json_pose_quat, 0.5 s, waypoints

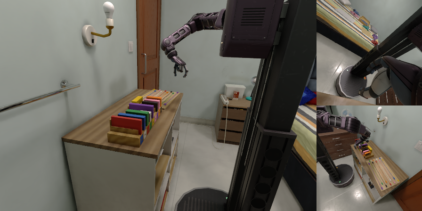R 318 -280 1042, -1 1 -100, -96 28 1, 47, tips 13 9 104, 20 69 105, 5 69 105, -8 34 55, -18 33 50. Base. Camera 184 752 1214, 24 -91 -34, -96 -26 3
{"arm": {"position": [0.318, -0.280, 1.042], "rotation": [0.001, 0.601, -0.799, -0.004], "gripper": 0.047, "thumb": [0.013, 0.009, 0.104], "index": [0.020, 0.069, 0.105], "middle": [0.005, 0.069, 0.105], "ring": [-0.008, 0.034, 0.055], "little": [-0.018, 0.033, 0.050]}, "base": [0.000, 0.000, 0.000]}

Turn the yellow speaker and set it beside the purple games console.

{"arm": {"position": [0.330, -0.246, 0.994], "rotation": [0.031, 0.410, -0.894, 0.177], "index": [0.020, 0.070, 0.105], "ring": [-0.009, 0.034, 0.055], "little": [-0.018, 0.033, 0.051]}}
